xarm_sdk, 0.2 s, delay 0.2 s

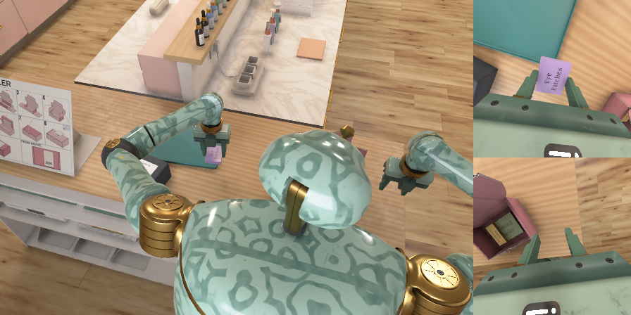R 462 -242 161, 17 8 -98, 1 -100 -8, 50. L 510 310 90, 1 1 -100, 18 -98 -1, 54. Base. Camera -229 -1 1007, 61 19 -76, 28 -96 -2
right.set_servo_cartesian([461.5, -242.0, 160.9, -175.4, -9.9, 0.1])
right.set_gripper_position(384)
left.set_servo_cartesian([510.1, 310.1, 89.8, -179.6, -0.9, 10.4])
left.set_gripper_position(415)
base.move(0.0, 0.0, 0.0)

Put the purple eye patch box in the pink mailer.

right.set_servo_cartesian([461.3, -242.0, 161.0, -175.4, -9.9, 0.1])
left.set_servo_cartesian([436.0, 216.0, 106.3, -179.6, -0.1, 12.3])
left.set_gripper_position(367)
base.move(0.0, 0.1, 0.0)
